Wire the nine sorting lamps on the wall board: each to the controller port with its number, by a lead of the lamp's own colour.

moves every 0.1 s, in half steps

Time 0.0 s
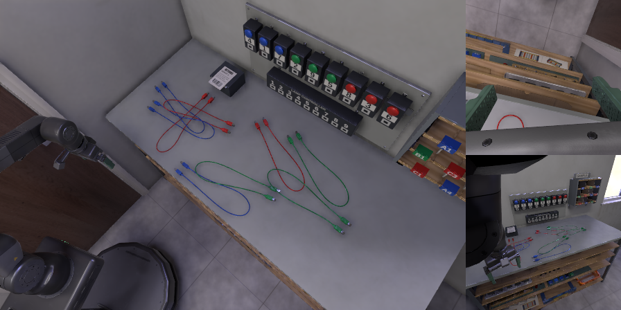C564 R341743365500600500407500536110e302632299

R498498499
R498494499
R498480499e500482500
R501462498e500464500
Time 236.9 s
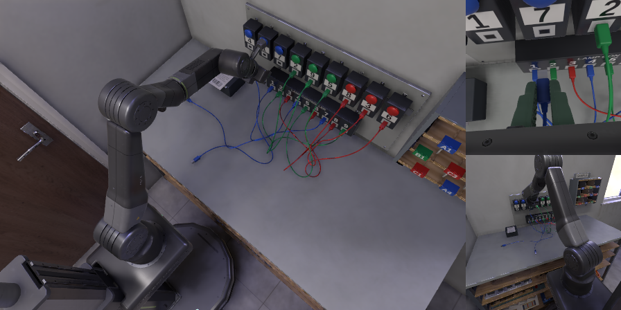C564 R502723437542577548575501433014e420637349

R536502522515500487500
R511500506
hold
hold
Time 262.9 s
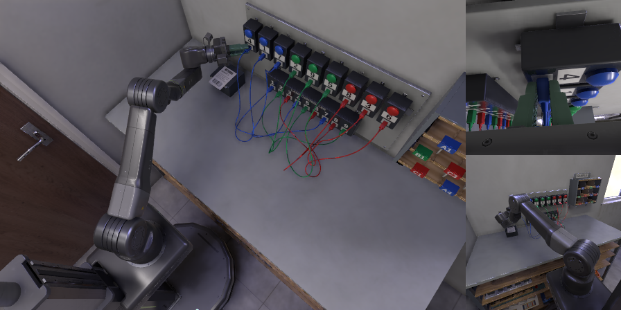C564 R486723470600499506499400499013e409681389

hold
hold
hold
hold
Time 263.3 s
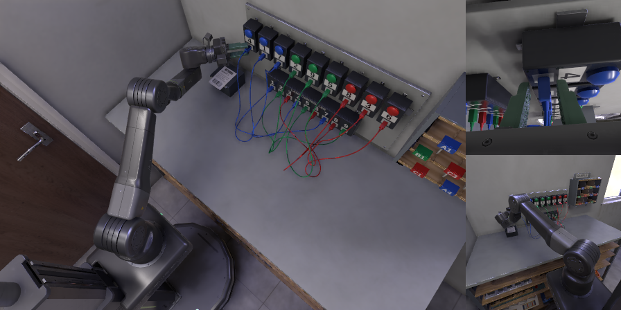C564 R486724470600500506500400499030e409681389

R486496496500500500515
R459498497
R432498494499500499500
R414496489
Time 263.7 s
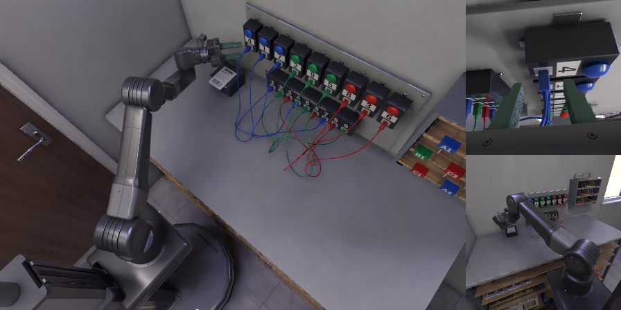C564 R477724470600499506499400500045e404679389

R405494481499498501500
R402492473496494501500
R407494469499492501500
R412500469501492501500
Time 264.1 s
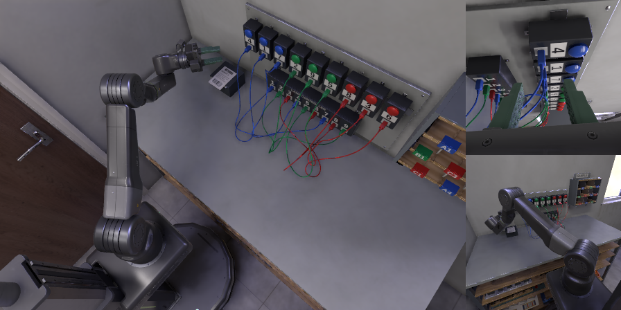C564 R456723465599500510500400501045e393669386

R422504471503494500500
R435502476503496500500
R457500482503496500500
R482498492
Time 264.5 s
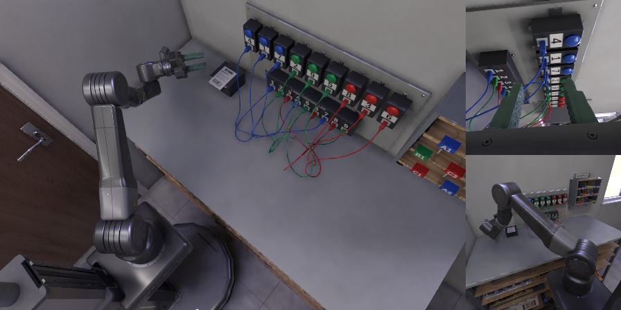C564 R442724460599500515500400500045e385664384

hold
hold
hold
hold
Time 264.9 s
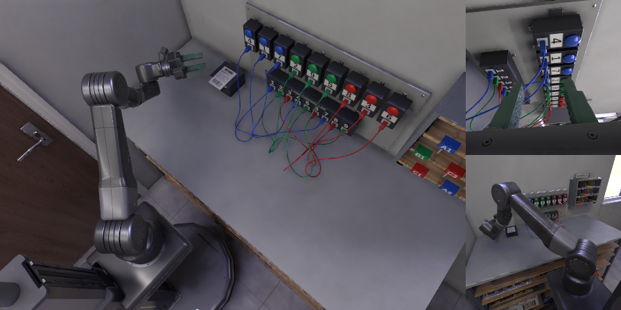C564 R442724460599500515500400499045e385664384

hold
hold
hold
hold
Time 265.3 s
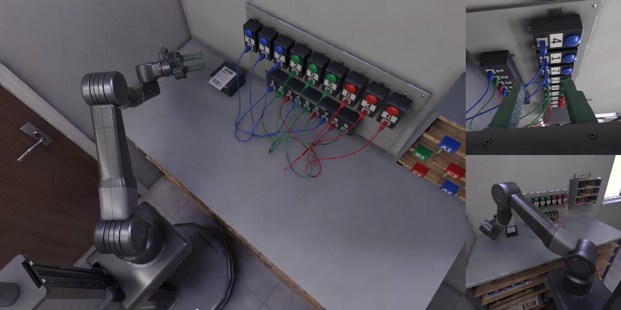C564 R442724461599500515500400499045e385664384

hold
hold
hold
hold
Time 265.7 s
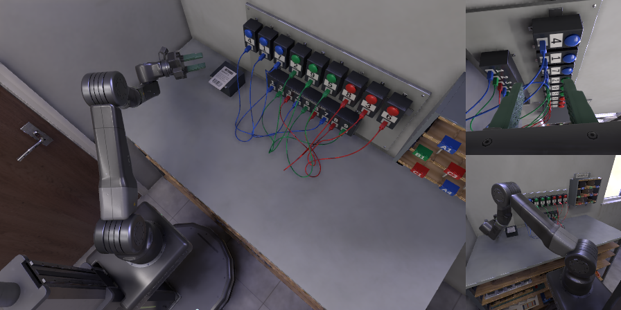C564 R442724461599500515500400499045e385664384

done
